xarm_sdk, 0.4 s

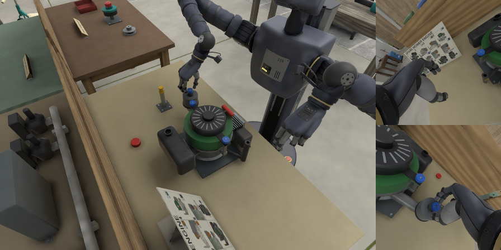R 447 -198 947, -1 -1 -100, 100 -6 0, 33, tips 15 23 124, 24 71 126, 7 71 125, -10 40 66, -21 39 60. L 460 299 1073, 0 0 -100, -100 1 0, 63, tips 15 -8 124, 24 -85 125, 6 -85 125, -10 -40 66, -21 -39 60. Base. Camera 932 450 1639, -37 -53 -76, -78 62 -4
right.set_servo_cartesian([447.5, -197.7, 946.7, -179.7, 0.5, 86.7])
right.set_gripper_position(290)
right.move_thumb(15.1, 23.1, 124.0)
right.move_index(23.8, 71.0, 125.5)
right.move_middle(6.6, 70.8, 125.1)
right.move_ring(-9.9, 40.5, 65.7)
right.move_little(-21.3, 39.0, 59.8)
left.set_servo_cartesian([460.2, 299.2, 1072.6, 179.8, -0.2, -90.7])
left.set_gripper_position(554)
left.move_thumb(14.9, -7.7, 124.3)
left.move_index(24.1, -85.4, 125.4)
left.move_middle(6.3, -85.3, 125.5)
left.move_ring(-9.6, -39.9, 65.6)
left.move_little(-21.5, -39.1, 59.6)
base.move(0.0, 0.0, 0.0)

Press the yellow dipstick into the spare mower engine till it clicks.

right.set_servo_cartesian([448.2, -198.1, 946.9, -179.8, 0.1, 126.7])
right.set_gripper_position(294)
right.move_thumb(15.1, 23.3, 124.0)
right.move_index(23.5, 71.1, 125.6)
right.move_ring(-9.9, 40.5, 65.6)
right.move_little(-20.7, 39.0, 59.3)
left.set_servo_cartesian([460.5, 299.5, 1072.2, 179.7, -0.1, -90.7])
left.move_index(24.0, -85.5, 125.4)
left.move_middle(6.2, -86.0, 125.5)
left.move_ring(-9.6, -40.0, 65.5)
left.move_little(-21.4, -39.0, 59.3)
